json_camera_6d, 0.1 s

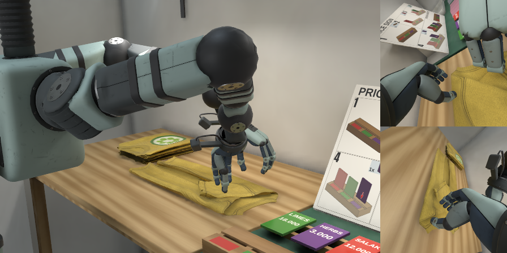R 72 129 1154, 6 97 22, -17 -21 96, 38, tips 13 14 104, 18 64 105, 3 65 105, -11 65 102. L 154 100 1247, 4 97 24, -90 -6 42, 38, tips 12 -14 104, 18 -65 105, 3 -65 105, -10 -65 102. Base. Camera 465, -5 -97 -23
{"right": {"position": [0.072, 0.129, 1.154], "rotation": [-0.984, 0.095, -0.148, -0.166, -0.212, 0.963], "gripper": 0.038, "thumb": [0.013, 0.014, 0.104], "index": [0.018, 0.064, 0.105], "middle": [0.003, 0.065, 0.105], "ring": [-0.011, 0.065, 0.102]}, "left": {"position": [0.154, 0.100, 1.247], "rotation": [-0.425, 0.237, -0.873, -0.904, -0.063, 0.423], "gripper": 0.038, "thumb": [0.012, -0.014, 0.104], "index": [0.018, -0.065, 0.105], "middle": [0.003, -0.065, 0.105], "ring": [-0.010, -0.065, 0.102]}, "base": [0.000, 0.000, 0.000]}

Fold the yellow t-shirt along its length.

{"right": {"position": [0.074, 0.135, 1.152], "rotation": [-0.968, 0.112, -0.223, -0.243, -0.225, 0.943], "gripper": 0.038, "thumb": [0.013, 0.014, 0.104], "index": [0.018, 0.065, 0.105], "middle": [0.003, 0.065, 0.105], "ring": [-0.011, 0.065, 0.102]}, "left": {"position": [0.169, 0.108, 1.236], "rotation": [-0.478, 0.228, -0.848, -0.877, -0.062, 0.477], "gripper": 0.038, "thumb": [0.013, -0.014, 0.104], "index": [0.018, -0.065, 0.105], "middle": [0.003, -0.065, 0.105], "ring": [-0.010, -0.065, 0.102]}, "base": [0.000, 0.000, 0.000]}
